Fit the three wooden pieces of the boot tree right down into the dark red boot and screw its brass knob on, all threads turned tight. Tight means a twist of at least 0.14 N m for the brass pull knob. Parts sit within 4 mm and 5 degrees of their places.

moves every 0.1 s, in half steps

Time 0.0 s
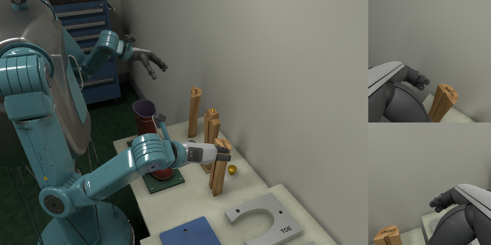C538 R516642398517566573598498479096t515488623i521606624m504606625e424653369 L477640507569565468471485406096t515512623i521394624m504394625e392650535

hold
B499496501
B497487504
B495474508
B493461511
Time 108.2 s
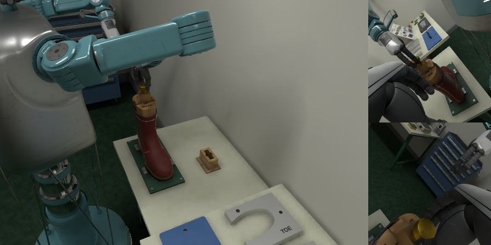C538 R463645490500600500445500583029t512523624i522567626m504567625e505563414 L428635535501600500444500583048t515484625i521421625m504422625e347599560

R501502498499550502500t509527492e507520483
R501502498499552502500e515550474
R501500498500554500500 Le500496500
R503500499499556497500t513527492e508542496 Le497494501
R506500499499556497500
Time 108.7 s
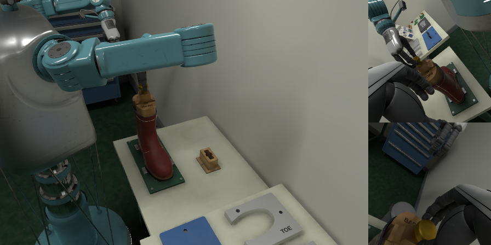C538 R462645490499600500486500599028t507524623i522566625m504569625e507571411 L428635535501600500444500583048t515484625i521421625m504422625e347598560

R507500500500556500500t517527492m500490497
R511500502500556500500
R514500500499556497500t506523493m500486496
R517500497499558497500t495518494m501489497e493506543
R519502493499558497500t492511496i499487495
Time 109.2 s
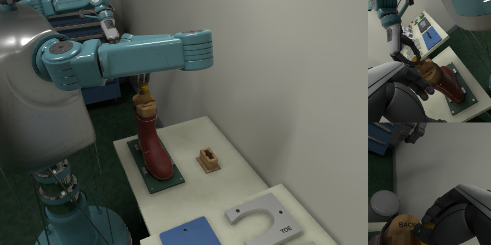C538 R460644491499600501532499595008t526541620i521559624m504568625e507576419 L427635536501600500444501583048t515484625i521421625m504422625e347598560

R518502490498546496500t492507497
R519502489497526498500
hold
hold
hold
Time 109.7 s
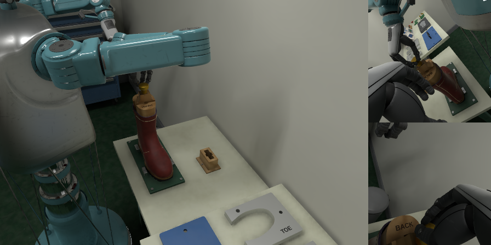C538 R460644491498600502549499587009t524540620i521558623m505569626e506577425 L427635536501600500444501583048t515484625i521421625m504422625e347598560

Rt495508497i499491496
Rt494501500i500497499m499494498
Rt492488503i500510501m499502499
Rt491479504i500517502m499507499
Rt490477504i500518502m500508500
Rt489480502i500514501m500507500
Rt494490500i500506500m500503500
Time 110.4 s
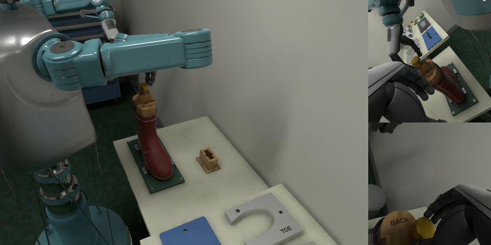C538 R463644489499600501551499586045t516517625i521577626m504577625e506577423 L428635535501600500444500583048t515484625i521421625m504422625e347598560

Rt498499500i500501500
R498500499498492499500t500503500i500498500m500499500
R501500498498460499500t501504500
R501502498500424500500e510484430
R501502498500406500500
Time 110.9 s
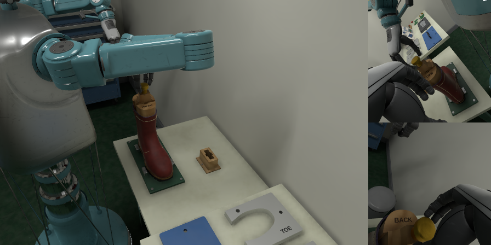C538 R463645489500600500526500597046t515516625i521577626m504577625e507576416 L428635535501600500444500583048t515484625i521421625m504422625e347598560

R498500499500404500500t501502500i500498500m500498500
R499496502502418501500t501505500i500495500m500495500e493450481 Le500502500
R501498503502434501500i500495500
R502498501500444500500t500505500i500495500m500495500
R502498501500454500500t500505500i500495500m500495500e496484509
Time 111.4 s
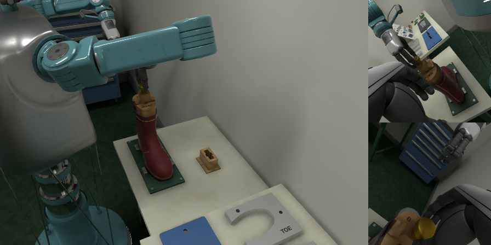C538 R463645489500600500458500591036t515521625i521572626m504572625e506565412 L428635535501600500444500583048t515484625i521421625m504422625e347598560

R502498501502474501500t500505500i500494500m500495500
Rt500500499i500499500m500495500
R500502500500498500500t499504499i500497499m500499500
Rt500515496i499490497m500496498
Rt501525493i499484495m500493497
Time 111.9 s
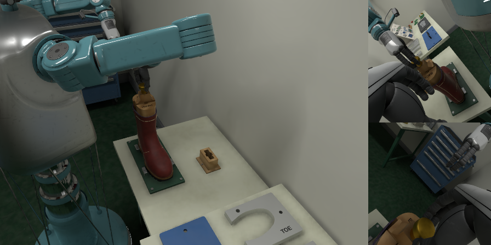C538 R463645490500600500448499585030t516523624i521569625m504568625e506565412 L428635535501600500444500583048t515484625i521421625m504422625e347598560

Rt502529491i499482495m500492497
R498500499498518499500i499482495e504508491
R498500499497540501500m501492497e508534484
R500500500500554500500
R503500499500560500500t506527491
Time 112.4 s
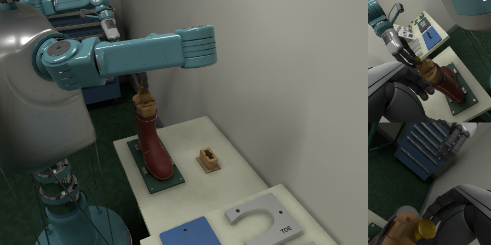C538 R462645489500600500473500596029t509525624i522568625m504569625e507570410 L428635535501600500444500583048t515484625i521421625m504422625e347598560

R503500499500562500500
R504500501500562500500t513527492m500489497
R506500502501562498500t517526492m500488496
R503500499501564498500
R499500497500564500500t519527491m500492497
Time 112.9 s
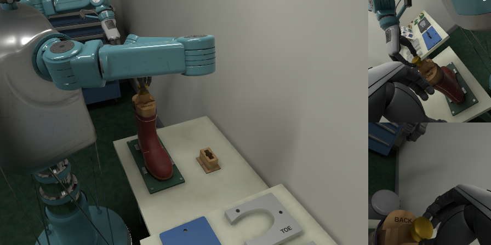C538 R464645490500600501527499596024t508526623i522568625m504563623e507577414 L428635535501600500444500583048t515484625i521421625m504422625e347598560

R496500499499560502500i498482494m500497499e491506561
R493500500499542502500
R489500502498520499500t517525492i499481494m500501501
Rt518524492i499482494m500499500
hold
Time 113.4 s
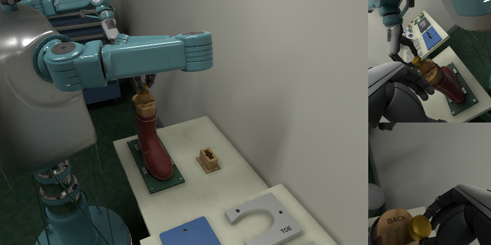C538 R464645489501600501550499586021t508529623i522568625m504561623e506578422 L428635535501600500444500583048t515484625i521421625m504422625e347598560

hold
Rt511516496i498488497 L492500504497498501500t500504500i500497501m500496501
Rt503504499i499497499m500501500 L484500506492494502500
Rt500499500i500501500 L476502508486486503500i500498500m500497500
R491500503499508502500t502499500i501501500m500502500 L473504509481482504500
R492500502499546502500t503498500i501502500m500503500 L476506503476478503500
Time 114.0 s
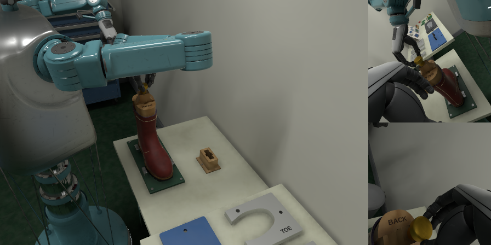C538 R464645489500600501552499585025t505526623i522569625m504562623e506579423 L424635536499600491437506578055t515488625i521419626m504419625e342600560

R494502501499580502500t503498500i500502500m500503500e471516591 L484506499473474504500
R494508501500564500500t505493501i500507500m500508501 L497510491472474506500
R496514499t508489501i499510500m500514501 L512512482471474507500
R498520496t510490501i499507500m500515501 L526514472472474506500
R499520494497500501500t507503501i499495500m500501501 L536516466472474506500
